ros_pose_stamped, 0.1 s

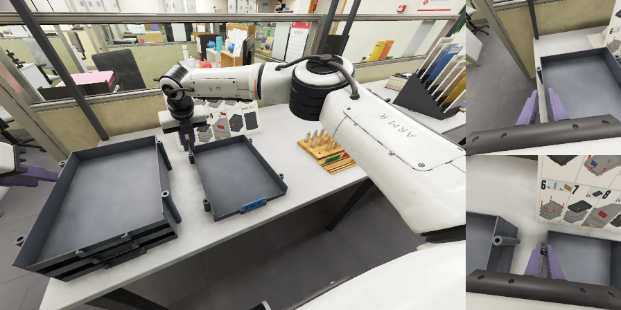R 643 -46 93, 31 1 -95, 3 -100 0, 14. L 541 302 168, 59 2 -81, 3 -100 0, 28. Base. Head -21 41. Camera 148 -31 457, 70 -27 -66, -36 -93 0
right_pose: {position: {x: 0.6432, y: -0.0465, z: 0.0929}, orientation: {x: -0.988, y: -0.015, z: -0.155, w: 0.003}}
right_gripper: {position: 0.0144}
left_pose: {position: {x: 0.5412, y: 0.3024, z: 0.1682}, orientation: {x: -0.951, y: -0.014, z: -0.308, w: 0.004}}
left_gripper: {position: 0.0276}
base: {forward: 0.0000, left: 0.0000, turn_left: 0.000}
head: {pan: -0.368, tilt: 0.716}

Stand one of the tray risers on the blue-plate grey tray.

right_pose: {position: {x: 0.6529, y: -0.0462, z: 0.0876}, orientation: {x: -0.988, y: -0.015, z: -0.157, w: 0.003}}
right_gripper: {position: 0.0000}
left_pose: {position: {x: 0.5414, y: 0.3025, z: 0.1680}, orientation: {x: -0.951, y: -0.014, z: -0.308, w: 0.004}}
base: {forward: -0.0002, left: 0.0000, turn_left: 0.000}
head: {pan: -0.370, tilt: 0.717}
